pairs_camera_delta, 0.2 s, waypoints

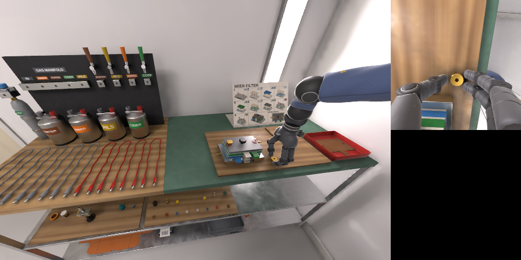R 403 139 662, 0 81 59, 13 59 -80, 34, tips 0 -29 176, 15 27 178, -15 28 178. Base. Camera 540, -1 -81 -59

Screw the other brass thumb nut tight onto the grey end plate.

position x=-1 y=+2 z=+1 rotation rx=+0.1 ry=+0.0 rz=+0.0 grip=-28 thumb thumb_x=+0 thumb_y=+8 thumb_z=-1 index index_x=+0 index_y=-7 index_z=-1 middle middle_x=+0 middle_y=-7 middle_z=-1 | base forward=+0 left=+1 turn_left=+0.0
